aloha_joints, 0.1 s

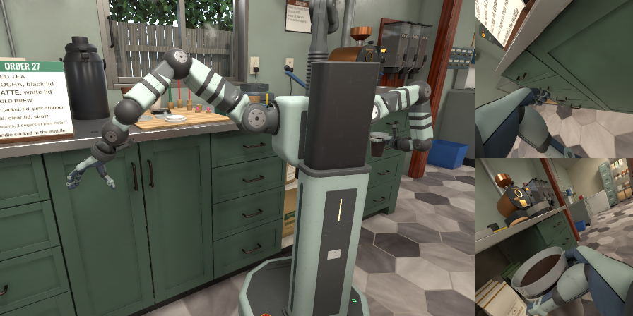R joints 155 67 -70 103 -82 22 4, 366 -572 784, 90 37 -23, 38 -92 0, 77, tips 12 -8 104, 17 84 106, 3 78 106, -11 78 103. L joints 170 49 -116 95 -47 0 -12, 29 720 787, 1 0 -100, -35 -94 -1, 81, tips 13 22 97, 18 -100 98, 3 -101 99, -11 -101 95. Torso joints 539. Base. Camera -830 489 1131, 92 -23 -30, -24 -97 1
[2.965, 0.858, -2.029, 1.651, -0.818, -0.004, -0.214, 1.00, 0.013, 0.022, 0.097, 0.018, -0.100, 0.098, 0.003, -0.101, 0.099, -0.011, -0.101, 0.095, 2.700, 1.177, -1.227, 1.798, -1.435, 0.377, 0.076, 0.95, 0.012, -0.008, 0.104, 0.017, 0.084, 0.106, 0.003, 0.078, 0.106, -0.011, 0.078, 0.103, 0.539, 0.000, 0.000, 0.000]

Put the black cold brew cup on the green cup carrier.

[2.967, 0.867, -2.025, 1.651, -0.813, 0.004, -0.217, 1.00, 0.013, 0.021, 0.097, 0.018, -0.100, 0.097, 0.003, -0.100, 0.099, -0.010, -0.100, 0.096, 2.695, 1.191, -1.221, 1.789, -1.434, 0.375, 0.071, 0.77, 0.016, 0.022, 0.106, 0.017, 0.066, 0.109, 0.003, 0.071, 0.106, -0.011, 0.079, 0.103, 0.564, 0.000, 0.000, 0.000]
